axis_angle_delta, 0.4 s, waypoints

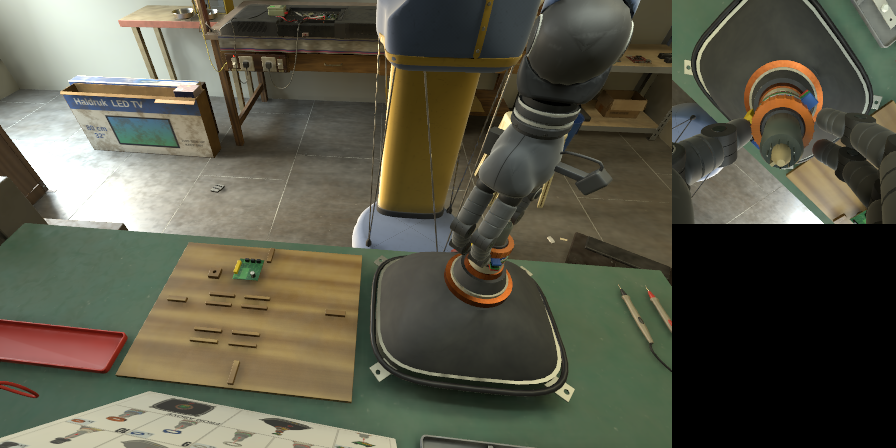R 840 -35 258, -1 1 -100, 72 -70 -1, 54, tips 0 -39 176, 15 37 178, -15 38 178. Base. Camera 1207 -216 625, -71 -9 -70, -11 99 -1

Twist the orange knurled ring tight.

position: 0.4 0.7 1.0; rotation: -0.03 -0.01 -1.00 9.7; gripper: 5.3; thumb: 0.0 0.1 0.0; index: 0.0 0.0 0.0; middle: 0.0 0.0 0.0
base: 0.0 0.0 0.0
